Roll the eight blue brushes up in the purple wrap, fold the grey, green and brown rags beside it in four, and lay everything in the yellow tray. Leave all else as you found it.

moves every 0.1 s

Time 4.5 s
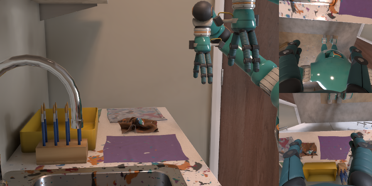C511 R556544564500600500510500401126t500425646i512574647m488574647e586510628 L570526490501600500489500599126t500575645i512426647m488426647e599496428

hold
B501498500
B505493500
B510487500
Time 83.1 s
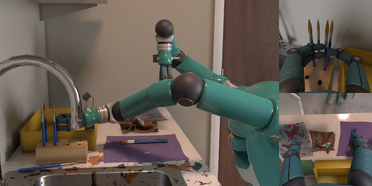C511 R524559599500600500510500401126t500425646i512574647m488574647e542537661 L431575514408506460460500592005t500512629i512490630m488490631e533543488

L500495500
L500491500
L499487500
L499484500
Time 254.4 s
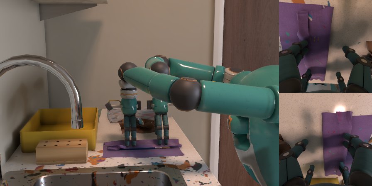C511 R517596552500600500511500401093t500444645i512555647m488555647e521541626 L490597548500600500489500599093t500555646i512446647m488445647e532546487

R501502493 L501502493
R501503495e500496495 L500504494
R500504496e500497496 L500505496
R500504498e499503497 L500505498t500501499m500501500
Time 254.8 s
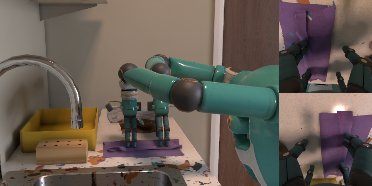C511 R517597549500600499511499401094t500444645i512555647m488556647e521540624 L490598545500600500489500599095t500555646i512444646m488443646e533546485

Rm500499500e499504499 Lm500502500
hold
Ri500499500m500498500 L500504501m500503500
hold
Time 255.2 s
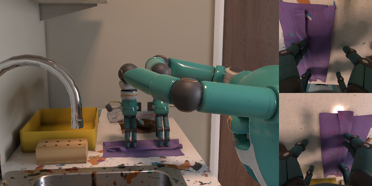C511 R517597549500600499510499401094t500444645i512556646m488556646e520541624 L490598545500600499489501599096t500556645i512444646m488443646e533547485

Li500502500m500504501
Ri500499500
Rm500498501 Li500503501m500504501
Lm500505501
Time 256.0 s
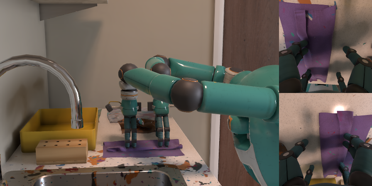C511 R517597549500600500511500401094t500444645i512555646m488555647e520541623 L490598545500600499489501599095t500556645i512445647m488444647e533546484

R501503495 L501505495
R501503495 L501505495
R501504495 L501505495
R500504495 L500505495
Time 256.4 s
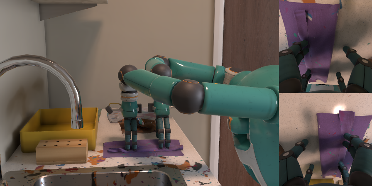C511 R517597546500600500511500401093t500444645i512555646m488555647e520541620 L491599542501600500489500599093t500556645i512446647m488447648e533547482

R500504496 L500504495i500499500m500503500
R501504497 L500502496m500501500
R501505497 L500503496
Lm500498499
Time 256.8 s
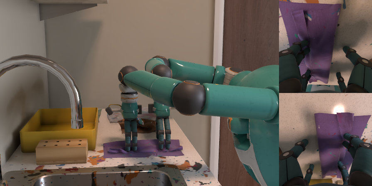C511 R517598544499600500511500401093t500444645i512555646m488555647e520541619 L491600540500600500489500599091t500556645i512446647m488450647e533548480

Lm500497499
R500503500i500499501 Lm500496499
Lm500496500
Li500499499m500496500
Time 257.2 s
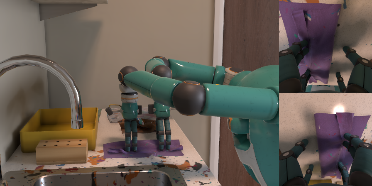C511 R517598544500600500511500401094t500444645i512555647m488555647e520542618 L491600540500600500489500599093t500556645i512446647m488447647e533548480

Rm500498500
Li500499500m500497500
Li500499500m500497500
Ri500499500
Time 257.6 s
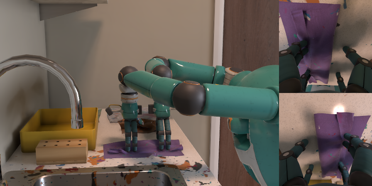C511 R517598544500600500511500401094t500444645i512555647m488555646e520542618 L491600540500600500489500599094t500556645i512444646m488445647e533548480

hold
R500502502t500502500m500497500 Lt500498500i500502500m500501500
R500502504499500499500t500506501i500496501m500495501 L499502503499500500500t500494501i500505501m500504501
R500501505t500506501m500494501 L500502504498500500500t500497500i500501500m500501500
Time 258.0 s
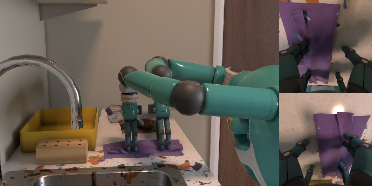C511 R517598545500600499511499401089t500448646i512554647m488553646e520542619 L491600541501600499489501599090t500553646i512446646m488446647e533548480

R499501505499500500500t500505500i500496500 L500501505t500497501i500504501m500503501
R499501504 L499501504499501500500t500495500i500506500m500506500
R499501504t500502500i500498500m500496500 L499502504t500494500i500507500m500507500
R499501504500500499500t500502500i500497500m500496500 L500502504499500500500i500505500
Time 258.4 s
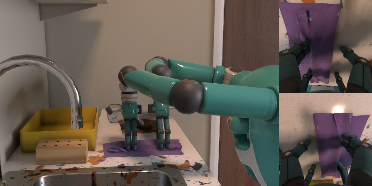C511 R517598546500600498511498401082t500452646i512551647m488550647e520542621 L491600543500600498490502599079t500548645i512452647m488451647e533547483

R500501504t500503500i500497500m500496500 L500502503t500494500i500506500m500506500
R500501504500500500500t500503500i500497500m500495500 L500502503
Rt500503500i500497500m500495500 L500502503t500494500i500506500m500506500
R499501502t500503500i500496500 L500502502m500505500
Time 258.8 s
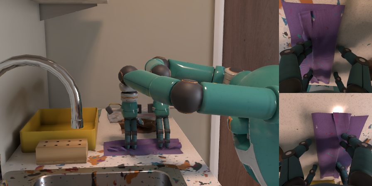C511 R517598548500600497511497401075t500455646i512548647m488546647e520543623 L491600544500600498489502599069t500542645i512457647m488456647e533547484

R499501503500500500500t500503500i500496500m500495500 L500502502t500492500i500507500m500508500
Rt500503500i500496500 L500502502i500506500
R500500502t500504500i500495500m500494500 L499502502t500501500i500501500m500501500
R500500502t500505500i500495500m500494500 L499502502t500498500i500501500m500501500
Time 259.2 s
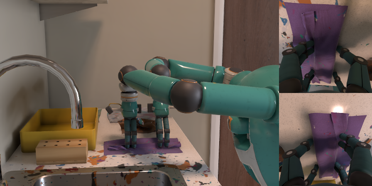C511 R517598549500600497511497401066t500459646i512543647m488542647e520543624 L491600545500600497489503599060t500538645i512462647m488461647e532547485

R499501503t500505499i500494499m500494499 L500502502499500500500t500495500i500504500m500504500
R499501503t500507499i500494500m500493500 L500502503t500491499i500507499m500507499
Rt500508499i500493500m500492500 Li500507499m500507499
R500501502t500508499i500492500m500492500 L500502502t500491498i500507499m500507499
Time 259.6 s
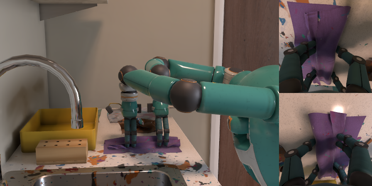C511 R517598550500600497511497401051t500467645i512536647m488534646e520543625 L491600546500600497490503599047t500531645i512468646m488467646e532547486

R500501502t500507499i500493499m500492499 L499502502t500495500m500505500
R499500502t500506499i500493499m500493499 L499502502500500500500
R499500503t500504500i500496500m500495500 L500502502t500501501i500500501m500501501
Rt500502500i500498500 L500502502t500504501i500499501
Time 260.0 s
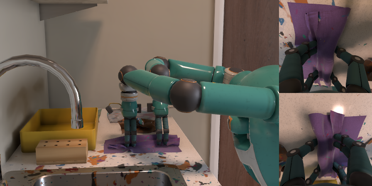C511 R517598551500600497511497401038t500473644i512529646m488528646e520543626 L490600546500600497489503599041t500528645i512470646m488469646e532547487

R500501502t500499501i500500501m500500501 L499502503m500500501
R500501503t500497501 L499502503t500500501
R499501503t500497501m500501500 L500502503t500496500i500503500m500503500
R499501503t500501500i500498500m500499500 L500502503499500500500t500492499i500506499m500506499
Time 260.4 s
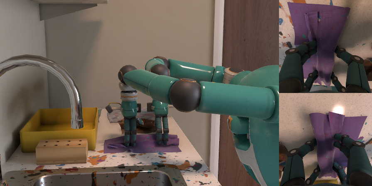C511 R517598552500600497511497401041t500471645i512530647m488529646e521543627 L490600547500600497489503599040t500527645i512471646m488469647e532547488

R500501503t500506499i500495499m500496499 L500503503t500491498i500507499m500508499
R500501503499500500500 L500502502t500492498i500507499m500507499
R499502502 L499502502t500493498m500507499
R499500501t500503500i500497500m500496500 L499502502t500495499i500505499m500505499
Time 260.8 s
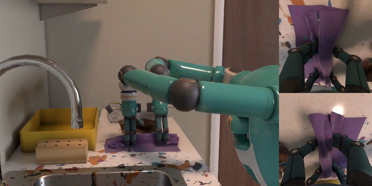C511 R517599553500600496511496401032t500476644i512526646m488525645e521543629 L490600548500600496489504599026t500519643i512477645m488476645e532547489

Rt500503500i500497500 Lt500498500i500503500m500503500
Ri500497500m500497500 L500501501t500500501i500501500m500501500
Rt500503500i500497500m500497500 Li500500501m500500501
Ri500497500m500497500 Lt500502501
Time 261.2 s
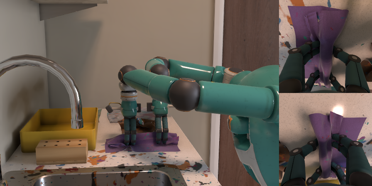C511 R517598553500600496511496401027t500479644i512523646m488522646e521543629 L490600548500600496489504599025t500519644i512478646m488477646e532547490

Rm500498500
Rt500501500
hold
Rt500500501 Li500499500
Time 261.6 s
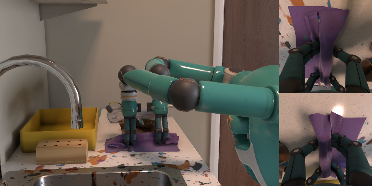C511 R517598553500600496511496401025t500479645i512522646m488521646e521543629 L490600548500600496489504599026t500520644i512478646m488477646e532547490

Rt500499500i500501500 Lt500502501m500499500
R500501501501500500500t500499500m500500501
R500502502503500500500t500497500i500502500m500502501 L499501501502500500500t500504501i500498500
R500501503505500500500t500493501i500505501m500506501 L499501502504500500500t500508501i500495501m500496501
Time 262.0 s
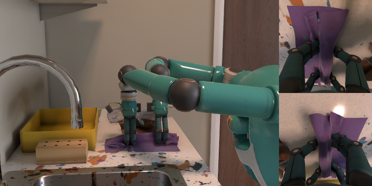C511 R517598553500600499511499401029t500477645i512524646m488522646e521543628 L490600549500600498489502599029t500522645i512476646m488476646e532547489

R500501504505500500500t500492500i500506500m500507500 L499500502504500500500t500509501i500495501m500496501
R499502504503500500500t500493500i500507500m500508500e500496496 L499500503503500500500t500509501i500493501m500493501
R499502503t500494500i500507500m500508500 L499501504502500500500t500505500i500493500m500493500
R500501503t500494500i500509500m500510500 L500501503t500505500i500491500m500492500
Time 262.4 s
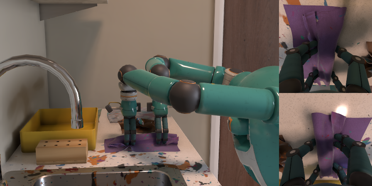C511 R516598555500600502511502401045t500468645i512531646m488531646e521541627 L490600550500600502489498599045t500532646i512470646m488470646e532548488

R500501503i500508500m500509501 L499501503501500500500i500492500m500493500
R500502503t500495500i500509500m500510500 L499501503t500505500i500491500m500491500
R500501503i500507500 L500501503501500500500i500493500
R499501503t500495500i500508500m500509500 L500501503t500505500i500491500m500492500
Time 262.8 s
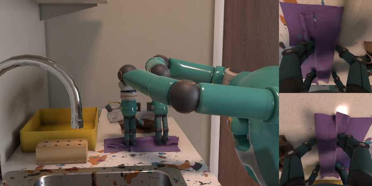C511 R516598556500600502511502401060t500463645i512540646m488540646e521541628 L490600551500600503489498599058t500536646i512462646m488462646e532548489

R499501503501500500500m500507501 L499501502501500500500
R500501503t500495500i500507500m500508501 L499501502502500500500t500505500i500492500m500493500
R500501503 L500501503
R500502502t500495500m500507500 L500501502t500505500i500493501m500493501
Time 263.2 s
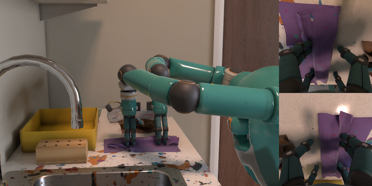C511 R516598557500600503511503401071t500458645i512547646m488546647e521541630 L490599553500600504489496599070t500541646i512455646m488455646e532549489

R499502503i500499500 L499501503501500500500
R499502503t500495500i500500501m500507500 L499500502504500500500t500505500i500494500m500494500
R500502503 L500498500509500501500i500496500
R500501503t500495500i500502500m500506500 L500497498514500502500t500504500i500497500m500496500
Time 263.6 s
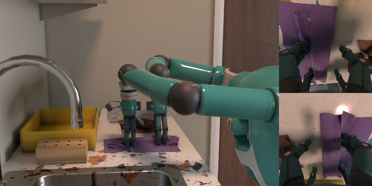C511 R516598559500600503511503401080t500453645i512548647m488551646e522541631 L490598553499599513490487599080t500546646i512449646m488449646e532549486

L500496497516500501500t500502500m500498500e504507471
R499502502t500498500i500501500m500502500 L500496496516500501500i500499500m500499500
R499502501 L500497496516500501500i500501500m500501500
Rm500497500 L500498494515500501500t500498500i500504500m500505500
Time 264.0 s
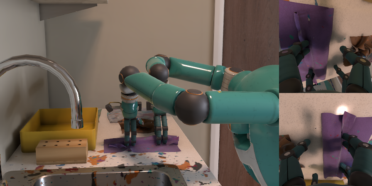C511 R516598559500600503511503401085t500450645i512550646m488554646e522541631 L490595552497594534490465593081t500548646i512450646m488449646e534553474

Rm500496500 L500499493515500501500i500505501m500506501
Rm500495500 L500499493516500502500t500498500i500506501m500506501
Rm500495501 L500500492516500502500i500505500m500505500
Rm500495501 L500500492516500501500t500499500i500505500m500505500
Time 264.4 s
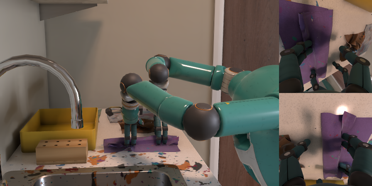C511 R516598559500600503511503401083t500450645i512550646m488551646e522541632 L490594549494584554491445583071t500546646i512458647m488458646e539559462

Ri500499501m500495501 L500500492516501501500t500503500i500504500m500504500
L501501493515501501500t500498500
L501501493515500501500t500499500i500502500m500502500
Rm500496500 L500501494513500501500t500496500i500502500m500502500
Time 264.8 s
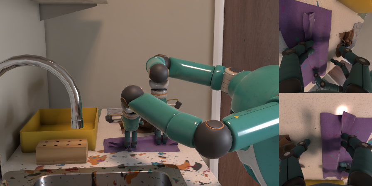C511 R516598559500600502511502401082t500450645i512549647m488550647e522541632 L490594546493570571493428569066t500545646i512462647m488462646e544568453

Lt500495500
Rm500496500
Lt500495500
Rm500497501 Lt500498500i500503500m500502500
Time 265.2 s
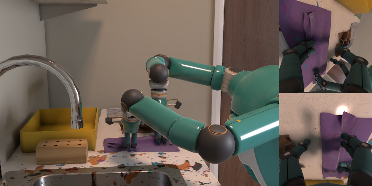C511 R516598559500600502511502401081t500450645i512549647m488548646e522541632 L490594546493567574493426567059t500540646i512464646m488464646e546570451

Ri500500499 Lt500498500i500499500m500499500
hold
Rm500498500 L500500500
Ri500501500
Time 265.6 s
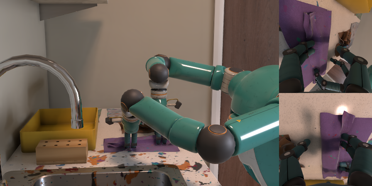C511 R516598559500600502511502401081t500450645i512549646m488548647e522541632 L490594546493567574493426567058t500539646i512464646m488464646e546570451

Rm500499500
Lm500499501
hold
R500501500 L499501500t500498499i500500501m500500501
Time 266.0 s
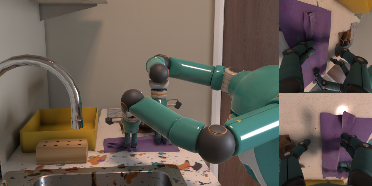C511 R516598559500600503511503401081t500450645i512549646m488548646e522541632 L490594546493567574493426567058t500539646i512464646m488464647e546570451

R500499499m500499501 L499502499t500498500
R499497497 L499503499t500499500i500501500m500501500
R497494496 L500503498t500495499i500503499m500504499
R493493495m500501500 L500504498t500498500i500501500m500501500
